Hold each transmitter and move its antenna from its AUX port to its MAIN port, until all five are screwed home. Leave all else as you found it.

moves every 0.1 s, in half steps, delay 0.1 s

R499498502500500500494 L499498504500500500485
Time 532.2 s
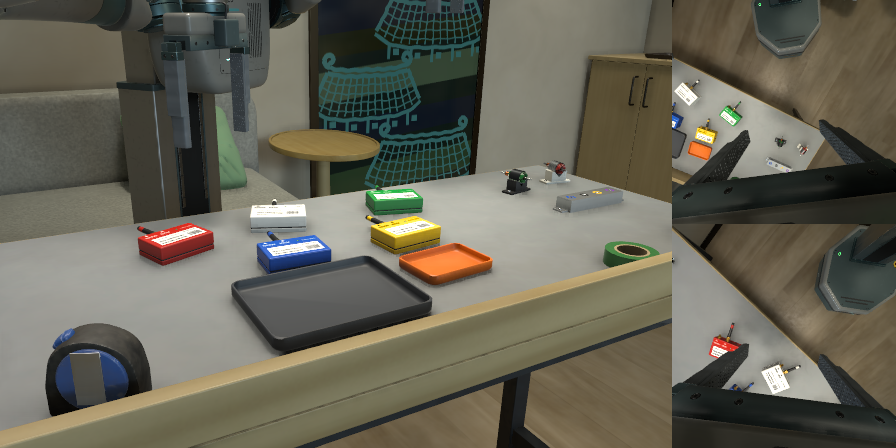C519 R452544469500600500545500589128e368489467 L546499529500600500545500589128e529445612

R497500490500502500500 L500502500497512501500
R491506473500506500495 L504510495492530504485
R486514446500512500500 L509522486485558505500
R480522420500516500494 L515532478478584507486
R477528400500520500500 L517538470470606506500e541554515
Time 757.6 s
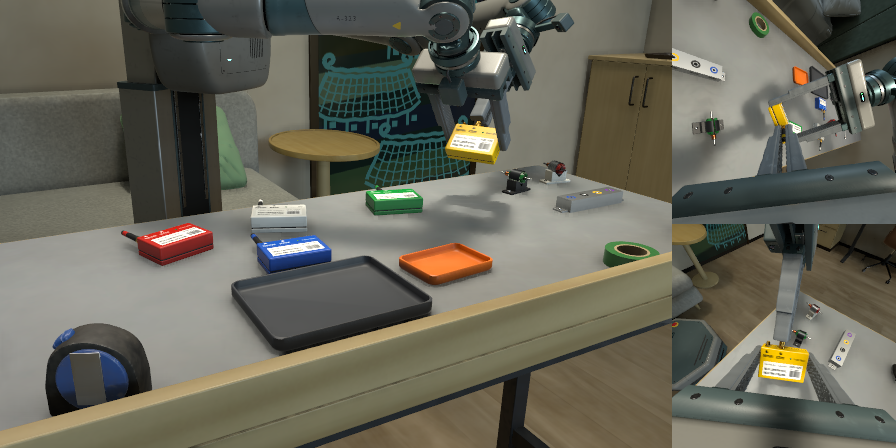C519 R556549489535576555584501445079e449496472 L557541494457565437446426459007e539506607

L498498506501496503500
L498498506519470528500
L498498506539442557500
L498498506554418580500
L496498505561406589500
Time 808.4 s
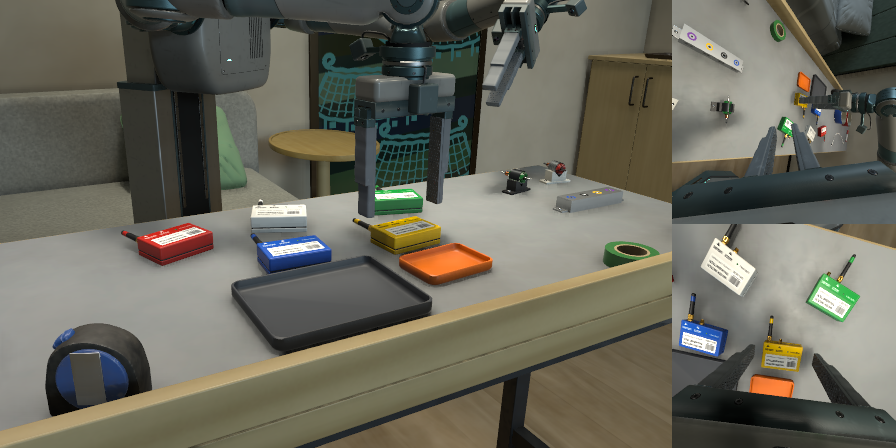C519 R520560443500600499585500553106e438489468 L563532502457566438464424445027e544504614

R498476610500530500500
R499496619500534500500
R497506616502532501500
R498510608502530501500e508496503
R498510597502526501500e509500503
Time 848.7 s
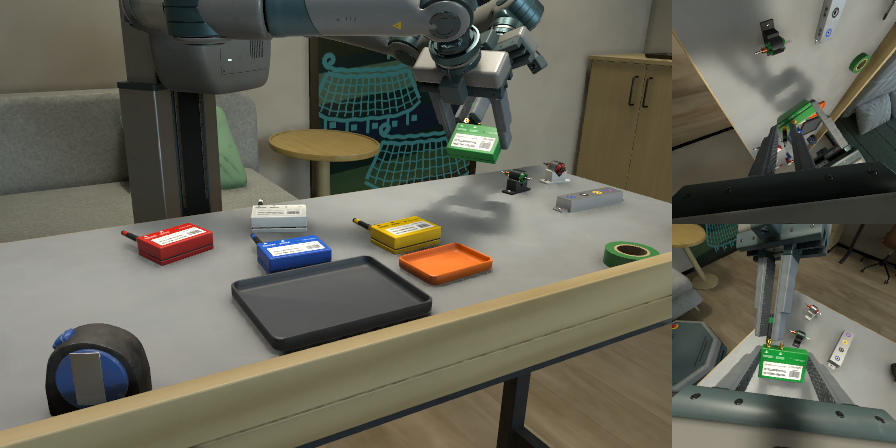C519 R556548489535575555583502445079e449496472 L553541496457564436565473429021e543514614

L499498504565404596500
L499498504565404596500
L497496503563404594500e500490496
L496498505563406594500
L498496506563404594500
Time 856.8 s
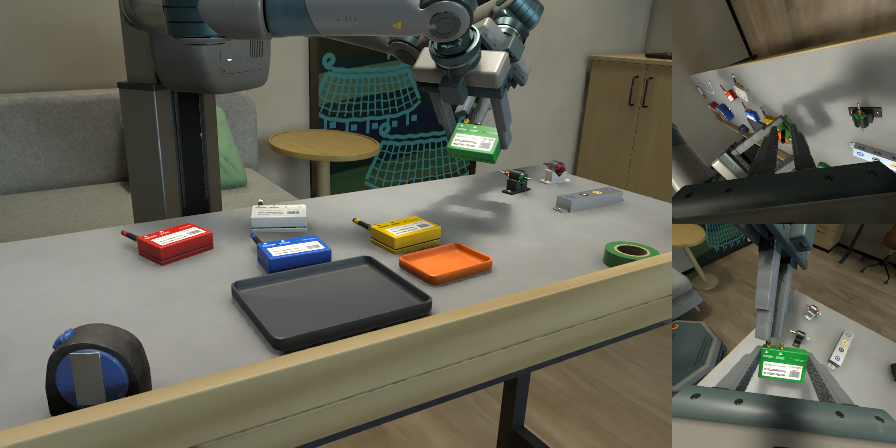C519 R556548489535575555583502445079e449496472 L552541497458564436566570527021e543513615

L499498504563404596500e498490493
L497498503563404596500
L499496504563404596500
L498496506563404596500
L499496504563404596500
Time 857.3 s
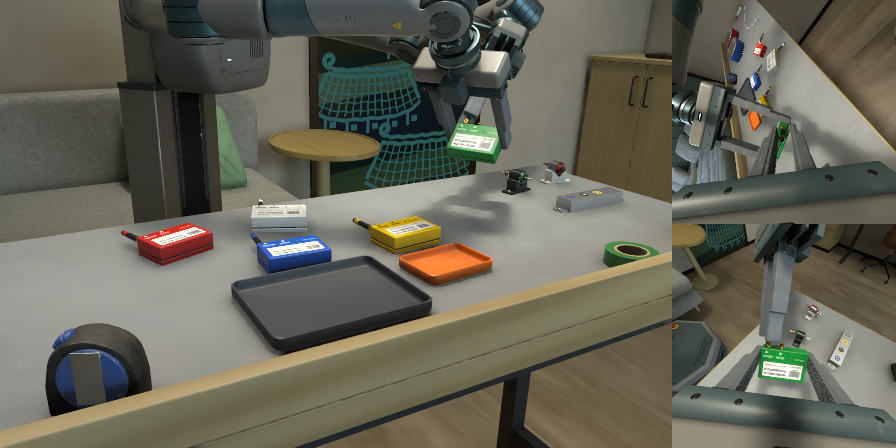C519 R556548489535575555583502445079e449496472 L552541496457564436481563576021e543513615

L499498504563404596500
L499498504565404596500
L499498504565404596500e498486493
L497496503563404596500
L499496504562408591500
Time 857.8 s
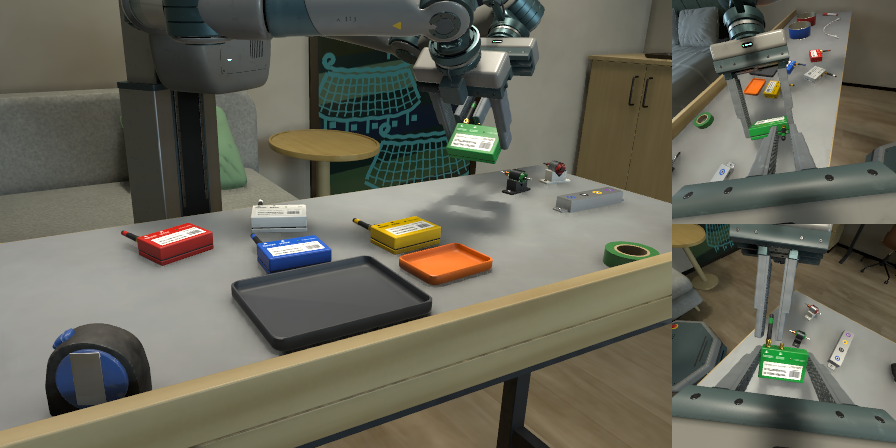C519 R556548489535575555583502445079e449496472 L552541496457564436415495552021e543512615

L498496506549424574500
L499498504536446554478
L497498503520468531500
L499498504
hold
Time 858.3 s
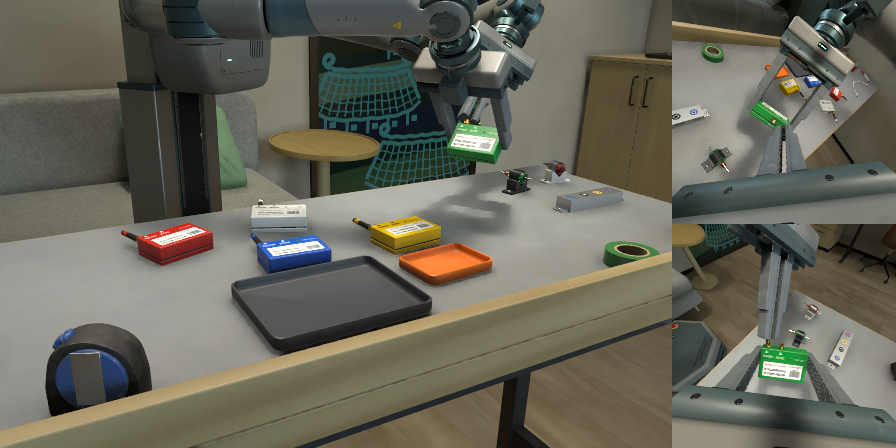C519 R556548489535576555583502444079e449496472 L552541496457564436417444500007e544511615

L499498504499502497500
L499498504481528472500
L499498504461558443500
L499498504444582420500
L499498504438592409500
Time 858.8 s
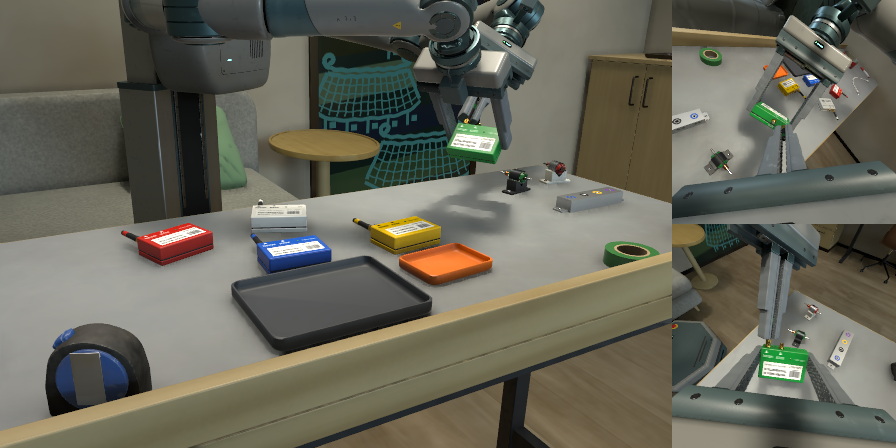C519 R556548489535575555583502445079e449496472 L552541497457564437411458518006e544512615

L499498504435596404500
L499498504435596404500e496494492
L497498503434598403500
L499498504434598403500
L497498503434598401500
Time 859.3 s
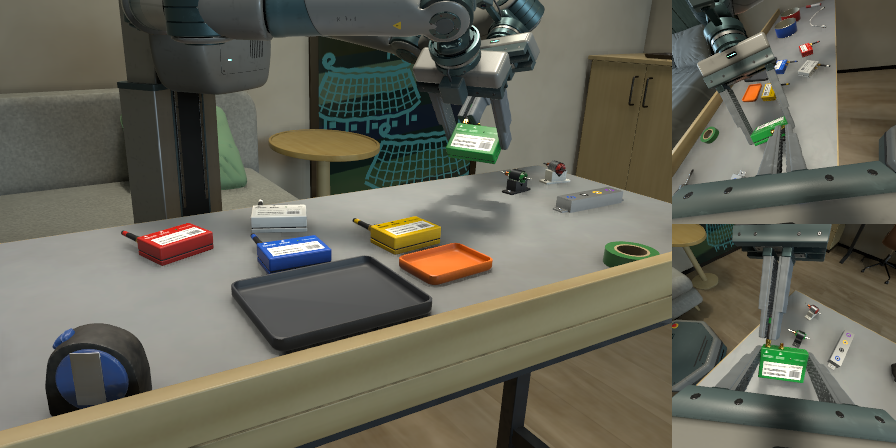C519 R556548489535576555584501445079e449496472 L553541496457564436434525570006e543512615

L496496505434598401500
L496498505434598401500
L496498505435598404500
L496498505435598404500
L498498506435598404500
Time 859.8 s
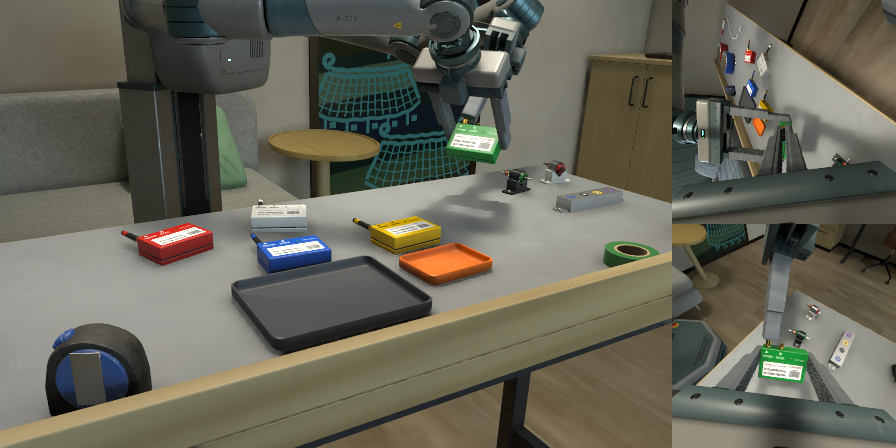C519 R556548489535576555584501445079e449496472 L553541496457564436519575563006e543513615

L498498506434598401500e498496493
L498498506434598401500
L498498506434598401500
L498500506436598402500
L498500506436598402500
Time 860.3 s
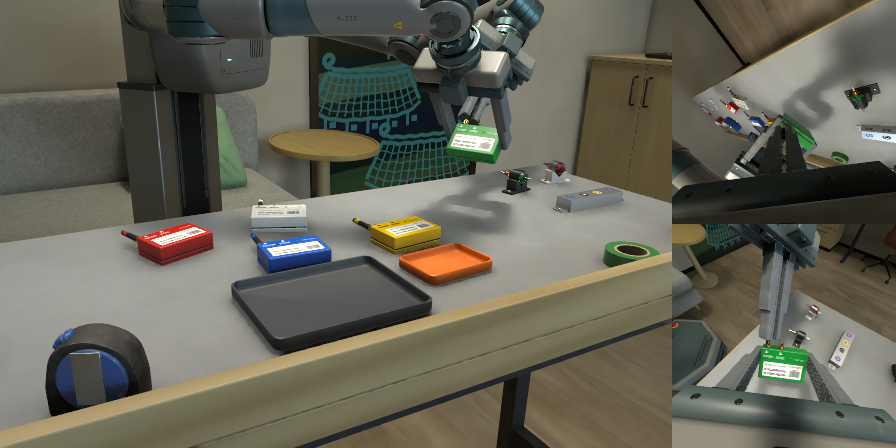C519 R556548489535576555584501445079e449496472 L553541496457564436586551493006e543513614

L498500506436598402500
L498500506434598403500
L500500506434598403500
L500500506434598403500e500494496
L500500506434598401500
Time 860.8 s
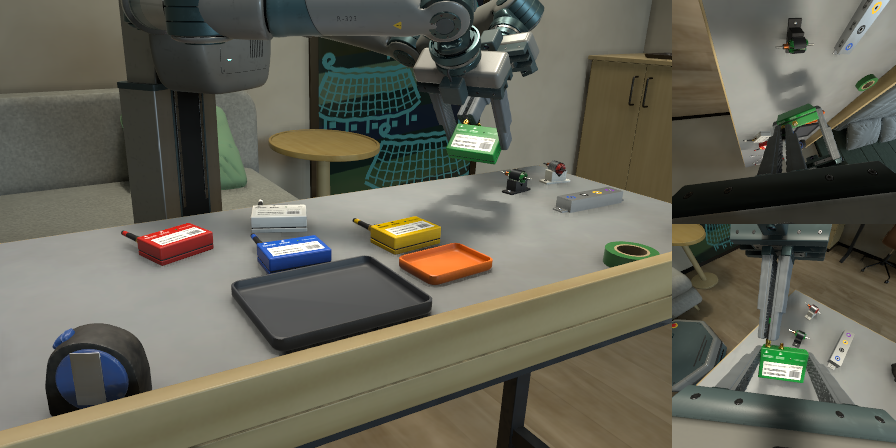C519 R556548489535576555583501445079e449496472 L552541496457564436567476430006e542514614

L500500504434598401500
L500498504434596401500
L500498504434596403500
L500498504439592407500
L500500504455568432500
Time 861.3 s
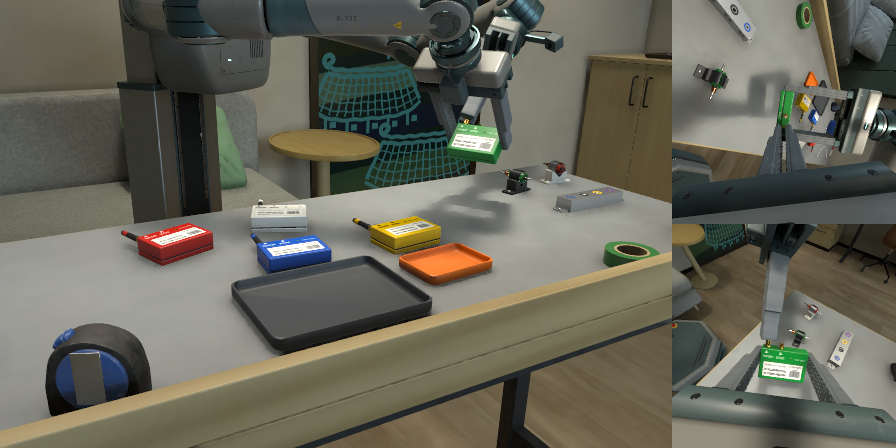C519 R557548489535576555583501445079e449496472 L552541496457564437482425436006e542514614

L500498504472540460500
L500498504487516482500
hold
hold
hold
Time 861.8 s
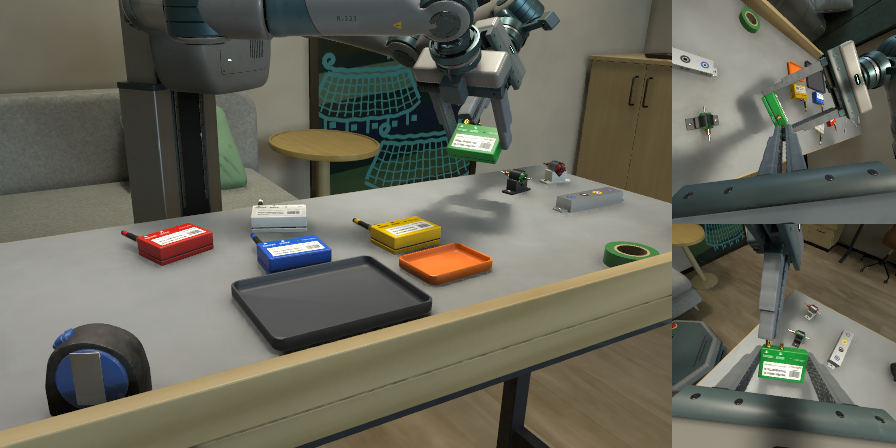C519 R557548489535576555583501445079e449496472 L552541497457564437444426463006e542514614

L500498504500498500515
hold
hold
hold
L497496503502496505500
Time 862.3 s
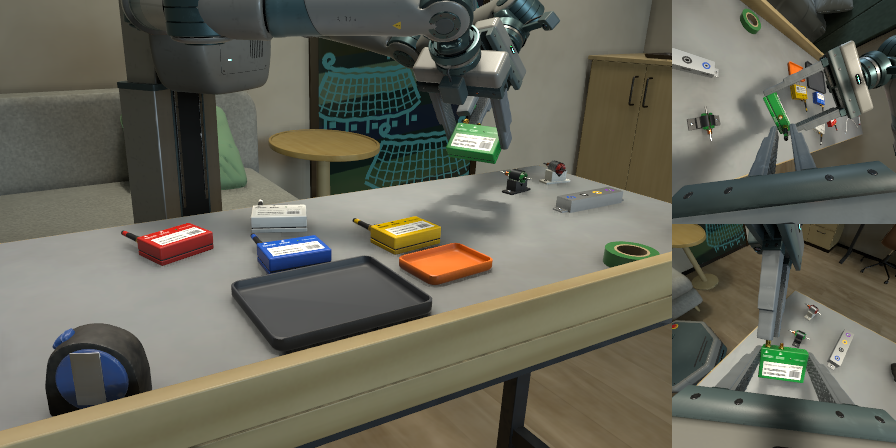C519 R556548489535575555583502445079e449496472 L553541497457564436444426463021e542514614

L497498501519472528500
L497498501537442556500
L497498501552420579500e500490496
L497498503559410588500
L499496504561406593500
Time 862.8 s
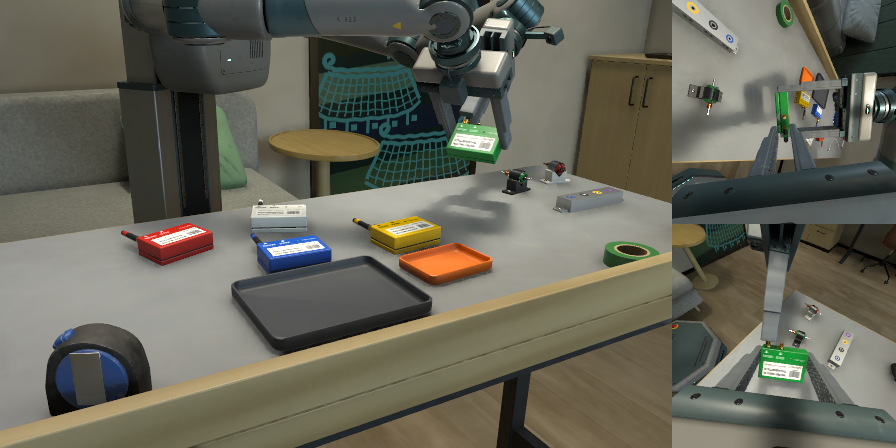C519 R556548489535575555583502445079e449496472 L552542496457564436482425437021e542514614

L499496504563404594500
L499496504563404596500
L497496503565404596500
L497498503565404596500
L497498503565404596500
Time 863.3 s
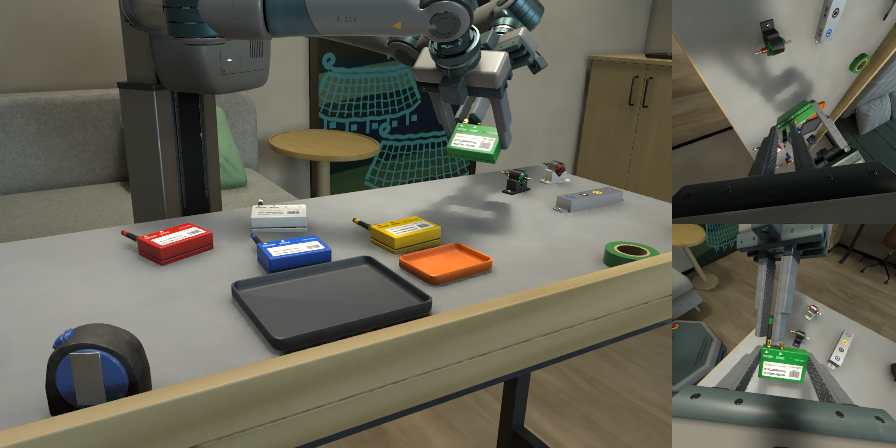C519 R556548489535575555583502445079e449496472 L553541496457564436565473429021e542514614

L499498504563404594500
L498498506563404594500e500492496
L498498506563404594500
L498496506563404596500
L497496503563404596500
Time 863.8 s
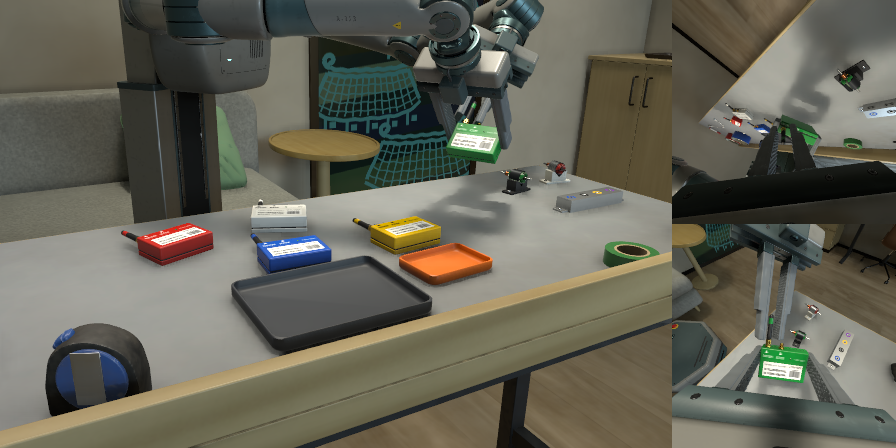C519 R556548489535575555583502445079e449496472 L553542496458564436588547489021e543514614

L497496503563404596500
L497498503565404596500e496490492
L499498504563404596500
L499498504563404596500
L499496504563404596500
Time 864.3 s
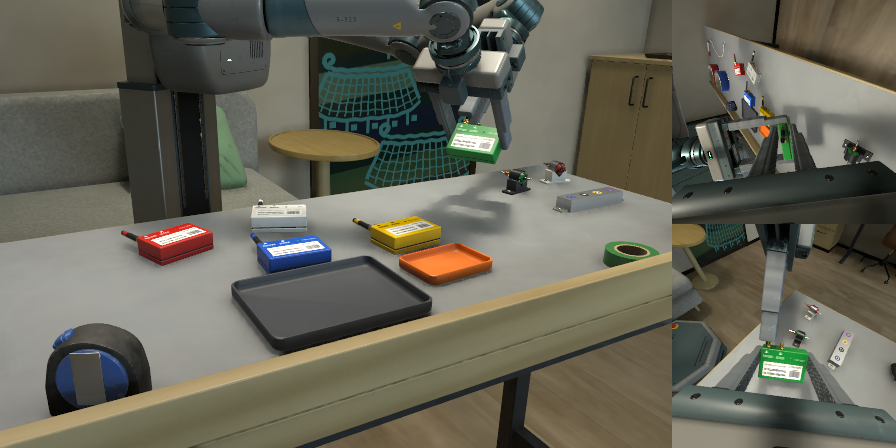C519 R556548489535575555583502445079e449496472 L552542496457564436527576559021e543513614

L499496504563404596500
L499496504563404596500
L499496504563404596500e500488494
L498498506565404596500
L498496506565404596500
